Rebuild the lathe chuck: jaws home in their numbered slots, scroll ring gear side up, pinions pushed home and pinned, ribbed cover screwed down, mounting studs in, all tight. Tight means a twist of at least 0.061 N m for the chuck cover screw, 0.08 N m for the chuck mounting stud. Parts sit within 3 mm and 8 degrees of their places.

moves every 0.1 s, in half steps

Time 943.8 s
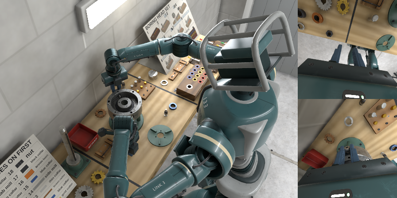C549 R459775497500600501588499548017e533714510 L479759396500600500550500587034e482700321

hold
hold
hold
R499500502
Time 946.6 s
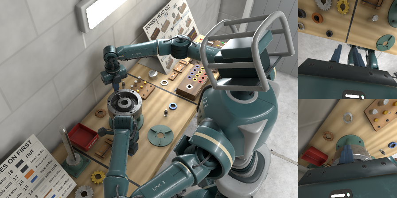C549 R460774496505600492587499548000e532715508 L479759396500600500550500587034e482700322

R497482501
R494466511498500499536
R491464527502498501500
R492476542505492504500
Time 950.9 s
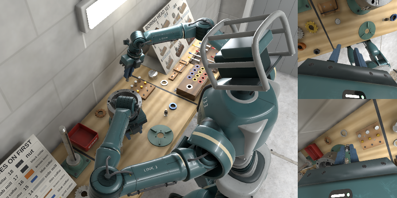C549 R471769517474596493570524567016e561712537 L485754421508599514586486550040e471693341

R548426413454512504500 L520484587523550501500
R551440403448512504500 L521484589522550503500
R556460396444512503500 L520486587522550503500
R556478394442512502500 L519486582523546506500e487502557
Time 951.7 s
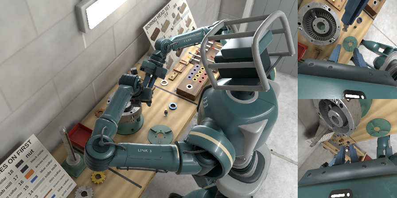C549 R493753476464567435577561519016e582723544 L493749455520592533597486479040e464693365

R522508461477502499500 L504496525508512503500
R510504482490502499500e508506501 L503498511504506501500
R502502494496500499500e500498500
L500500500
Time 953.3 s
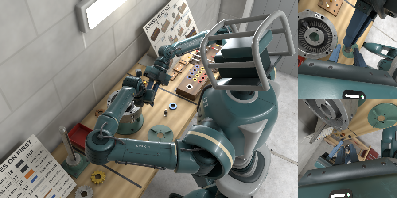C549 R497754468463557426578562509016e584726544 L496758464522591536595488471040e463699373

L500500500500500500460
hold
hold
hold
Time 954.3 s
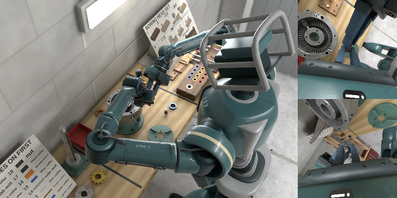C549 R497755468463557426578562509024e584726544 L496758464522591536595488471017e463699373

hold
hold
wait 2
R504494508
R510484520
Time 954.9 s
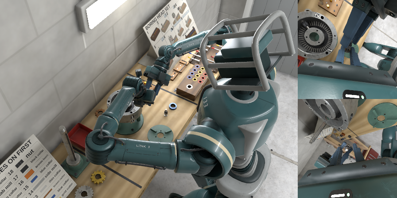C549 R497754468463557426578562509035e584725544 L496758464522591536595488471017e463699373

R516480533502500501500
R523484539507498498500
R526502536518496496500
R528530528530494493500
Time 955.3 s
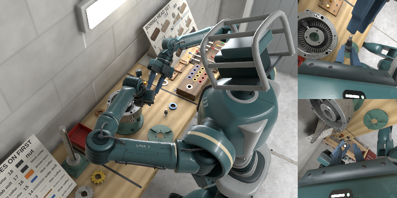C549 R502752476465562430579560514035e590722546 L496758464522591536595488471017e463699373

R532562523544490489500 L491502497499502502500
R537586521556486483500 L478504491496504505500
R540598520564484479500e453482495 L456508481491506509500
R540602520566482480500e439488488 L431512473485510514500
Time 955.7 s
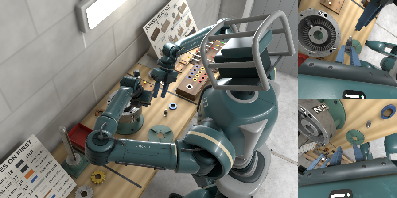C549 R510769481480588457582539542035e584719545 L491759462520593532594491468017e463699372

R538592519559482480500e434498482 L414514467482514517500
R532580517551486479500e435502480 L405516462479516518500
R525562513539488484500 L400518458477518520500
R518544510527490488500 L399518460475518519500
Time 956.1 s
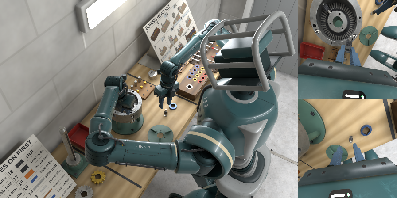C549 R517787485497600493579507561035e571719542 L470763454510598515591498458017e463698371

R511524506515496492500 L411518464478516516500
R506510502 L423518470481514513500e501494515
L446522478486510510500
R500500500 L470524490492504506500
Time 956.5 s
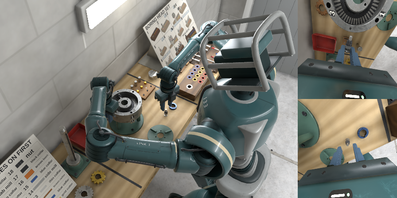C549 R519790486500600500578500563035e568720540 L454767447501600501586499449017e463697374

L487520496497502503500
hold
hold
hold
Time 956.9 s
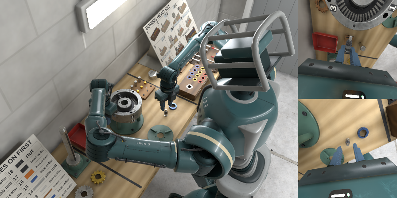C549 R519790486500600500578500563035e568720540 L452770447500600499585500448017e463699375

hold
L502514501
L506528502
L508528507
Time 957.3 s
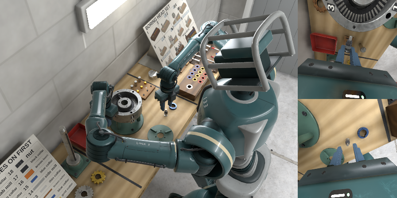C549 R519790486500600500578500563035e568720540 L453773447500600499585499448017e463700375

L510518514499498502500
L511510516
L509502516500500500500
L508498515
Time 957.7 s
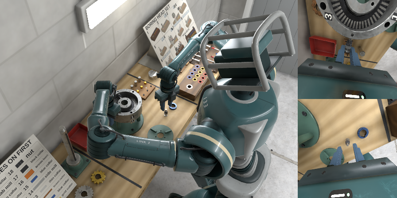C549 R519790486500600500578500563035e568720540 L455775450499600499586500448017e463701379

L508498513
L506500513
L507500511
L504500506
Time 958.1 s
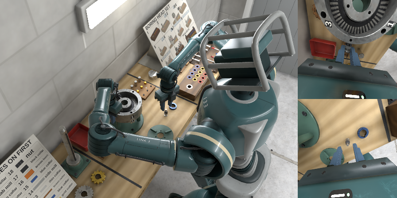C549 R519790486500600500578500563035e568720540 L456775453499600499586500448017e464701381

hold
hold
L504500508
L508500513
L510498514
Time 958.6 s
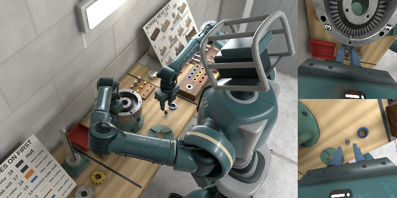C549 R519790486500600500578500563035e568720540 L457775454499600499586500448017e464701383

L506498513
L506498508
L503498503500500500511
hold
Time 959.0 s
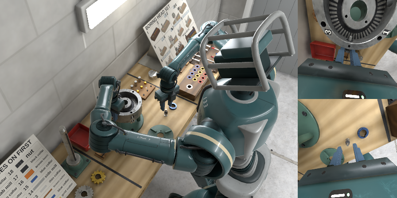C549 R519790486500600500578500563035e568720540 L458775456499600499586500448022e464701385

hold
hold
L499500497503500499500
L493500489508500496500
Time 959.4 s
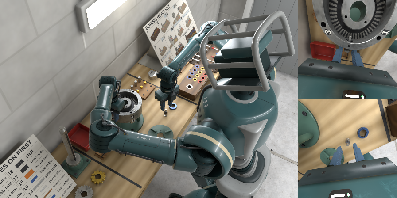C549 R519790486500600500578500563035e568720540 L458775456500600499586500448028e464701384

L487500481511500493500
L487502481511500493500
L491500484511500493500
L493498489508500496500
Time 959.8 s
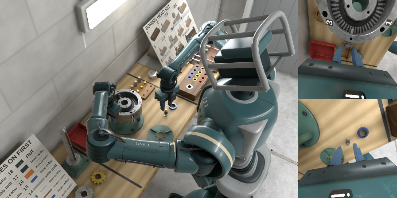C549 R519790486500600500578500563035e568720540 L456775452505600507586500448028e463703376

L497500497
hold
hold
L500500500500500500472
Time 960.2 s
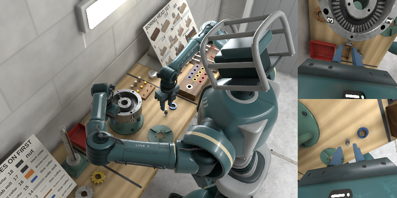C549 R519790486500600500578500562035e568720540 L455775452505599509586500448028e463704375

hold
hold
hold
hold
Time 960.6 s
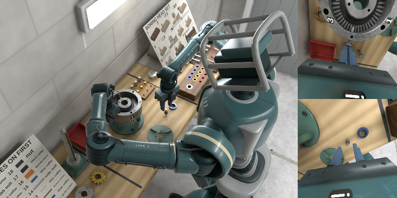C549 R519790486500600500578500563035e568720540 L455775452505599509586500448004e463704375

hold
hold
L504500506
L508500513
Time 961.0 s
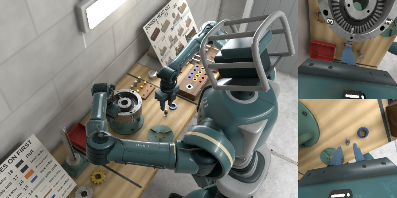C549 R519790486500600500578500563035e568720540 L456775453505599509586500448000e463703375

L511500518
L511500518
L509500516
L508500513
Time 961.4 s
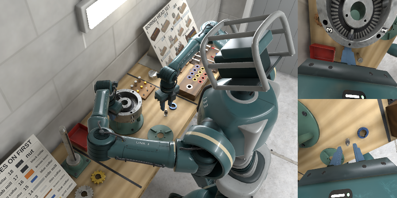C549 R519790486500600500578500563035e568720540 L458775456505599509586500448000e463704379

L505500510
L503500505
hold
hold
R501514503 L498500493
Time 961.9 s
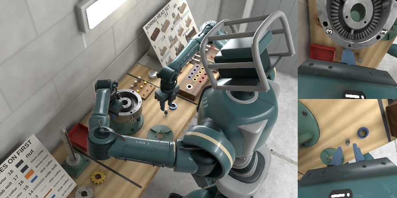C549 R518790486500600500578500563035e568720540 L458775457505600508586500449000e463704380

R501526503 L492500485
R502534501 L492500487
R500536500
R499530502
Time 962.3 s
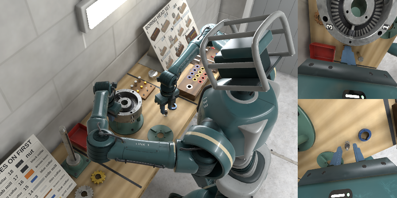C549 R519797486500600500578500563035e568723540 L457775455505599509586500448000e463704377

R500524500
hold
R500504500
hold
R500500500500500500466
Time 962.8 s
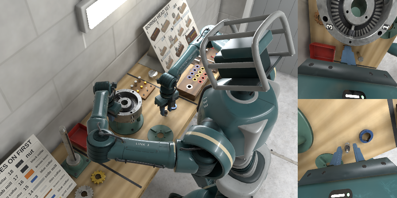C549 R519800486500600500578500563035e568725539 L457775455505599509586500448000e463704377

hold
hold
hold
hold
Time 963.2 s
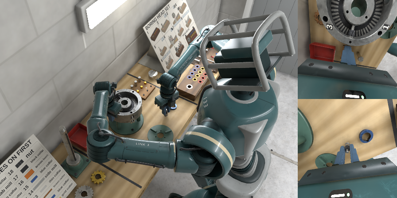C549 R519800486500600500578500563016e568725539 L457775455505599509586500448000e463704377

hold
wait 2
R500482500 L499482497
R500462500 L498464493500500500540
R498448493492500504500 L507456492503500499500e502472488
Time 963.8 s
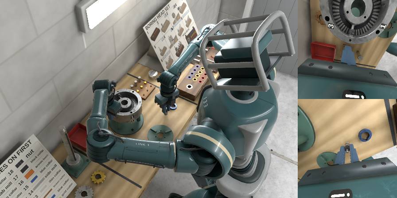C549 R519796486500600500578500563016e568723540 L457771454505599509586500449000e463702376

R495444484484500511500 L523458493503500497500e503474480
R492450472468500519500 L552470496508500494500
R489458458456498525500 L579486497513500492500
R487462449445498532500 L597494499516500491500
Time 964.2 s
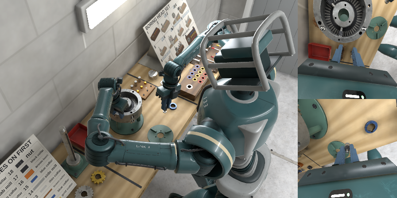C549 R517785480487596477576525560016e578721544 L468765453509598515586500449034e463699370

R485458444440500535500 L609496501516500489500
R484456442437500536500 L616498501519500487500
R484456442437500536500 L613498497519500487500e501504484
R485460449442500534500 L597498499516500491500
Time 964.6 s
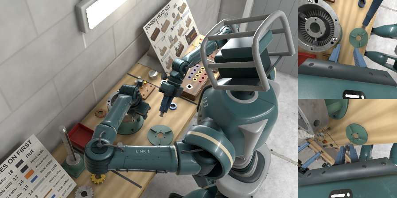C549 R513776467464570438563567539016e594727545 L492764453517594529586500449040e463700366

R488468460453502528500 L582498500513500492500
R490478473466502520500 L561500501509500492500
R493486483478500514500 L538500500506500496500
R497492491489500507500 L517500499503502497500
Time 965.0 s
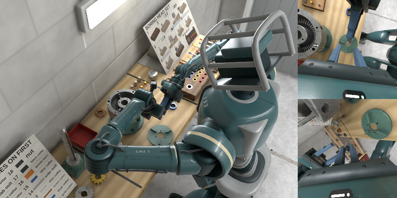C549 R511770460454544423550585518016e599735543 L506764452521591536586500449040e463701366

R499498496
L500500500
hold
hold
hold
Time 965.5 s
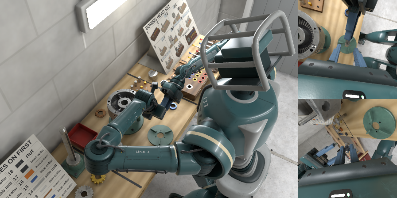C549 R511770460453542422550585516016e599735543 L507764452522591536586500448040e463701366

L502512507502502501500
L506526513504504501500
L508534515
L508534515502502501500
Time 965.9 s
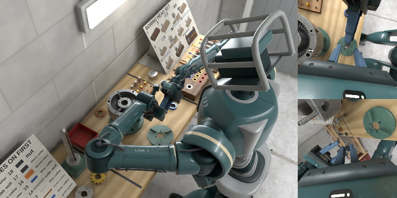C549 R511770460453542422550585516016e599735543 L508769455522590537585501447040e463704369

L506530513
L505524510
L504514506
hold
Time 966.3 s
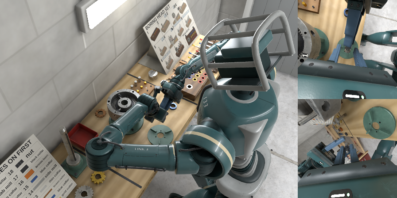C549 R511770460453542422550585516016e599735543 L509773457522590537584501446040e462707372

hold
L498500499500500500460
L498500499
hold
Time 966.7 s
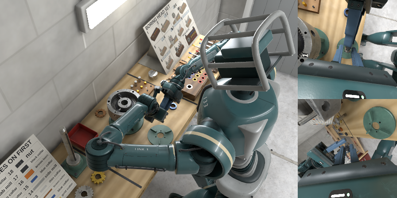C549 R511770460453542422550585516016e599735543 L509774457522590537584501446022e462707372

hold
hold
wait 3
R500500500500500500519
hold
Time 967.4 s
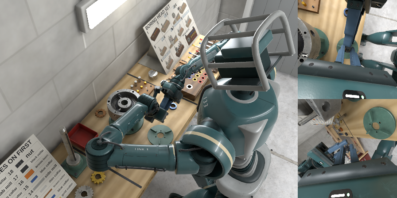C549 R511770460453542422550585516016e599735543 L509774457523590537584501446017e462707372

hold
hold
hold
R500500500
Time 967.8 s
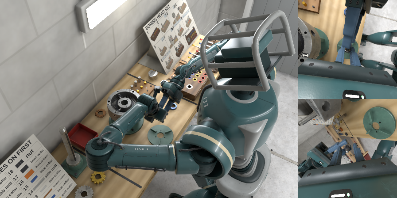C549 R511770460453542422550585516035e599735543 L509774457522590537584501446017e462707372

R506496506
R513490519
R516484533503498499491
R516480546506498500500
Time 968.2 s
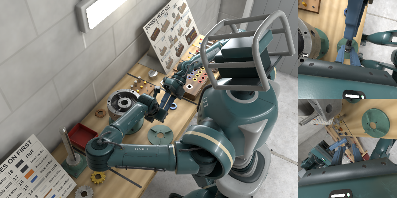C549 R514767465454543423550585518026e604733544 L509774457522590537584501446017e462707372

R505482554516494501500
R487492559532490500500e488464511
R465502566545484498500 L499498502496492499500e500490506
R452508575556478496500 L498496506491480495500
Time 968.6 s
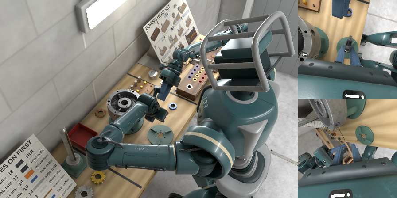C549 R510766479461563433547576544026e602726546 L509773457521591536587500450017e463707373

R443518582564474492500 L497494514482462490500
R439528587565472490500 L495490522476440484500
R439540587559472488500e401474486 L494490525472424482500
R443548582555472487500 L493488527470416484500
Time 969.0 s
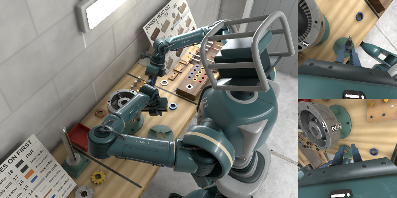C549 R497773498479590462539543581026e582721545 L508771462517595528599483497017e463704381

R446554581552472484500 L492488529469412485500
R446558579548472482500 L492488529470408490500e516470560
R453556571542474482500 L492488529473408493500
R461552559535478484500 L494486530474406496500
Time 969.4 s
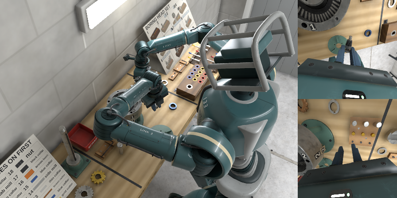C549 R487783513495599488526512596026e563720538 L506769467510598516581483557017e467698394

R472546541525486489500 L494486530478406497500
R485538520514492496500 L493488527481410500500
R496526507507496498500 L494492523482420503500
R499512502 L496498520486434504500
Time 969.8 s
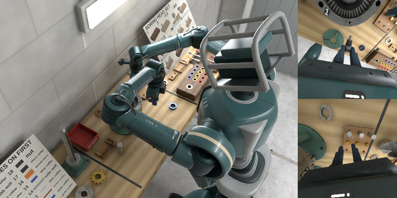C549 R484791519502600501519499598026e555721533 L505767474502600503521496598017e472694405

L497506514492454504500
R500502500 L497516508495472503500
L499516504497486501500
hold
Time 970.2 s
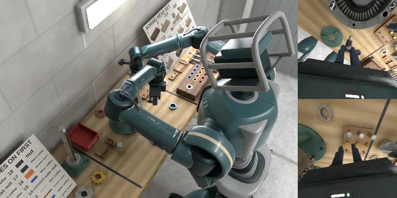C549 R484791519502600501519499598026e555722533 L504769475500600500502500600017e474694410

hold
hold
L497514501
L494528500
L489528501
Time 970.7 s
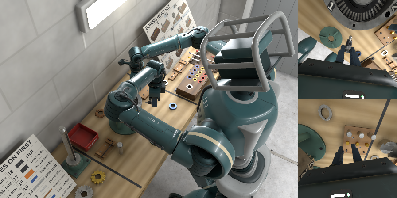C549 R484791519501600501519499598026e555722533 L504773476500600500502500600017e474696410

L483518501
L481510500
L481502500
L483500501
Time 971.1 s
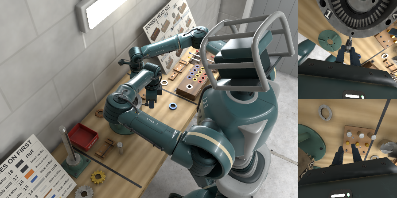C549 R484791519501600501519499598026e555722533 L500775476500600500502500600017e473698409

L485500501
L485500499
L487498500
hold
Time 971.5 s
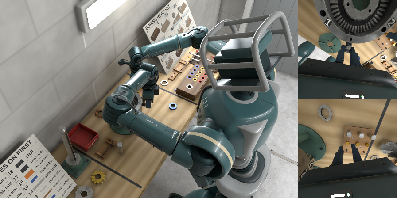C549 R484791519501600501519499598026e555722533 L497775476500600500502500600017e473698408

hold
L500500500
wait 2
L492500499
L485500499
